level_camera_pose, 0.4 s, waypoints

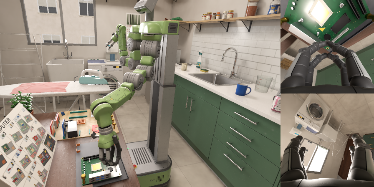R -297 126 1898, -44 62 65, -55 39 -74, 126, tips 18 -74 147, 18 74 147, -18 74 147, -18 -74 147. L -102 551 608, 18 98 -9, 47 0 88, 3, tips 18 9 147, 18 -11 147, -18 -6 146, -18 6 146. Base. Camera 1381, 1 34 94, 100 -4 0
R426531724456562565445539426126t500500500i500500500m500500500r500500500 L475638402518598491547500588003t500500500i500500500m500500500r500500500 B500500500

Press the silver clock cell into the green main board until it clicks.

R426531725456562565445539426126 L474638402518598491547500588000t501494498i500507497m500503499r500497499
